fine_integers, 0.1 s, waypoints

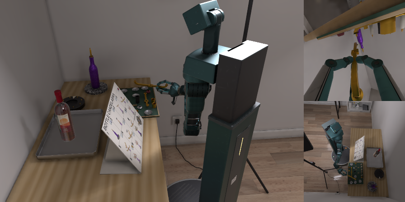R 544 -227 90, 93 37 3, -27 63 73, 7, tips 0 -12 152, 11 6 152, -9 5 152. Base. Camera -511 856 901, 61 -59 -52, -70 -71 -2
54393,-22665,8952,3550,15793,9348,703,0,-1212,15232,1106,639,15185,-914,528,15156,0,0,0

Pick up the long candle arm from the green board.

56410,-20748,13158,4221,15524,10051,1194,0,973,13943,-1476,-851,13301,1370,-863,13375,2,0,-2
